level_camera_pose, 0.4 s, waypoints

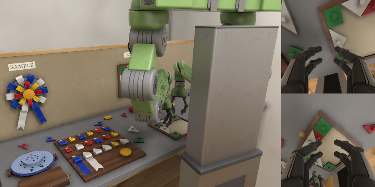R 223 514 1240, -2 100 -8, 98 1 -22, 32, tips 18 -24 147, 18 24 147, -18 24 147, -18 -24 147. L 113 528 1094, 0 100 1, 95 0 30, 32, tips 19 24 147, 18 -24 146, -18 -24 146, -18 24 147. Base. Camera 1452, 0 31 95, 100 0 0
R556628560498600492598501478032t500500500i500500500m500500500r500500500 L528632524500600501595500530032t500500500i500500500m500500500r500500500 B500500500

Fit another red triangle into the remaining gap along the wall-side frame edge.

R530630561500600496600500494031m500501500 L519632517500600499550501586032m500501500
